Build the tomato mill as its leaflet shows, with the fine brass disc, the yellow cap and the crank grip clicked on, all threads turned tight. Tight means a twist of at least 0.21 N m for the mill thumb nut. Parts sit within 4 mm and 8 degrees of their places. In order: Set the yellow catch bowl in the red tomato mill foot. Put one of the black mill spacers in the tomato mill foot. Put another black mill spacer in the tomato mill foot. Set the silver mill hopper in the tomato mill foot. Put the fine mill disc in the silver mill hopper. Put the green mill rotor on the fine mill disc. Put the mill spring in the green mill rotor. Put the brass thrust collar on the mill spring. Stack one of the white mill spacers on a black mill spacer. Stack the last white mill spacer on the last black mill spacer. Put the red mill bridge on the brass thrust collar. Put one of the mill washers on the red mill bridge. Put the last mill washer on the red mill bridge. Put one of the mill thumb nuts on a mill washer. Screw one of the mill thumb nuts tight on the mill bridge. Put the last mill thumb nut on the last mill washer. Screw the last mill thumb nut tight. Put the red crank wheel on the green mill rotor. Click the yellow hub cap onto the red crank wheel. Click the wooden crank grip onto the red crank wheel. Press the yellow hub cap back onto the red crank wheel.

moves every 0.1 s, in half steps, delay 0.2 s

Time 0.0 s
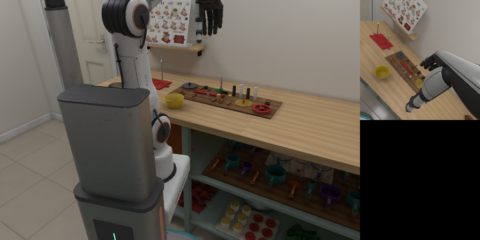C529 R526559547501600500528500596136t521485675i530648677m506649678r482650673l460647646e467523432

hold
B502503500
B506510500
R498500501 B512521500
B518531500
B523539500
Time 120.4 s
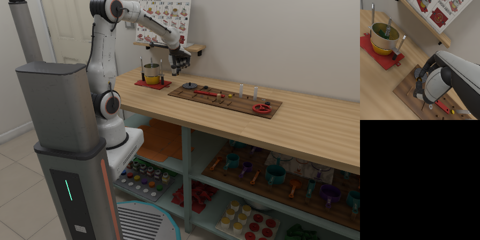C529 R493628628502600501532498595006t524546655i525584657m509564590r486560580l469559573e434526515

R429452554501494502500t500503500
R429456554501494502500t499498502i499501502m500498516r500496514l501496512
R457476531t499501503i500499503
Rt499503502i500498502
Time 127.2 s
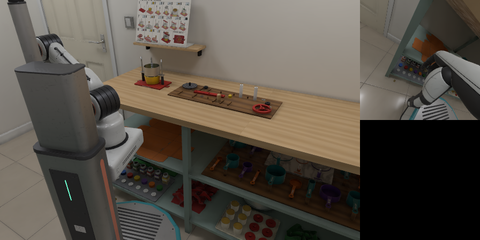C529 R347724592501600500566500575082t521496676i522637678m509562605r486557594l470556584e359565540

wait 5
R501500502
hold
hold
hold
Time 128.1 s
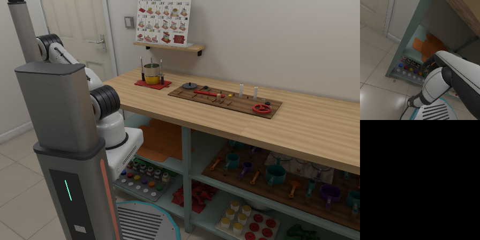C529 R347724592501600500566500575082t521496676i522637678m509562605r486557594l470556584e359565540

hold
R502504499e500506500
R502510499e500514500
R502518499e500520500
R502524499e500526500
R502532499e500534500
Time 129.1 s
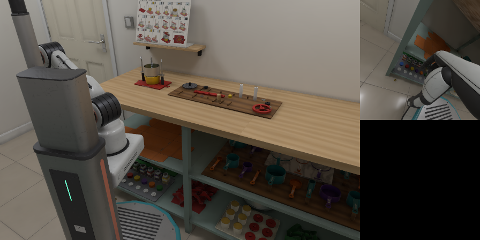C529 R347733592501600500566500575082t521496676i522637678m509562605r486557594l470556584e359573541

R502544499e496546502
R500538500e500540500
R502540499e500542500
R502542499e500544500
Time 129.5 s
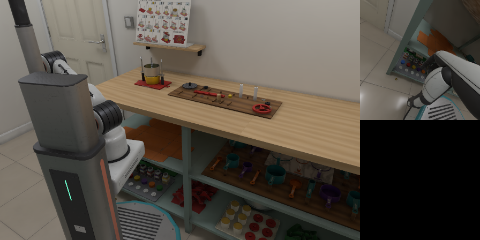C529 R347743592501600500566500575082t521496676i522637678m509562605r486557594l470556584e358583541

R502542499e500544500
R500540500e500544500
R500540500e500542500
R502544499e498546501
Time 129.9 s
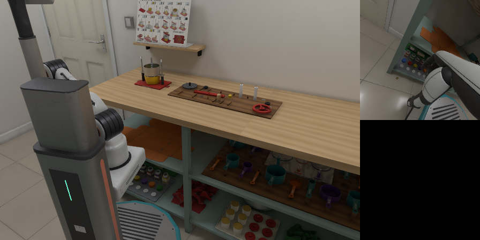C529 R347753592501600499566500575082t521496676i522637678m509562605r486557594l470556584e358592541

R502540499e500542500
R502538499e500540500
R500536500e500538500
R500538500e500540500
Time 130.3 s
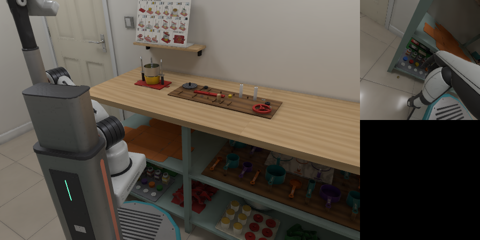C529 R347762592501600500566500575082t521496676i522637678m509562605r486557594l470556584e358602541

R502542499e500544500
R502540499e500542500
R502540499e500542500
R500540500e498542501
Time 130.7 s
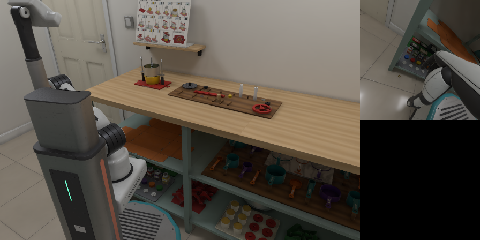C529 R347771592501600499566500575082t521496676i522637678m509562605r486557594l470556584e358610541

R500538500e500540500
R500538500e500542500
R502540499e500542500
R501540497e500542500
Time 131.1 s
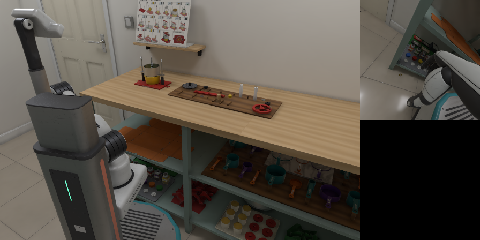C529 R347780592501600500566500575082t521496676i522637678m509562605r486557594l470556584e358619541

R502540499e500542500
R500538500e500542500
R500540500e500542500
R500542500e498544501
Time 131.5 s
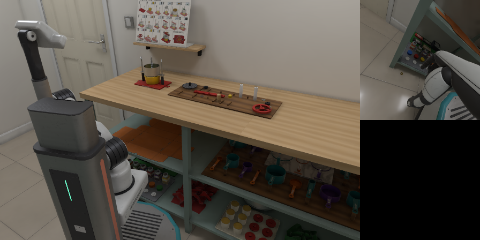C529 R347789592501600500566500575082t521496676i522637678m509562605r486557594l470556584e358628541

R502540499e500542500
R500538500e500540500
R500538500e500540500
R500540500e498542501
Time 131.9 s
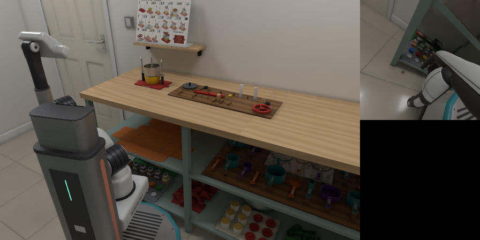C529 R347798592501600500566500575082t521496676i522637678m509562605r486557594l470556584e358637541

R502536499e500538500
R502536499e500538500
R502538499e500540500
R500540500e500544500
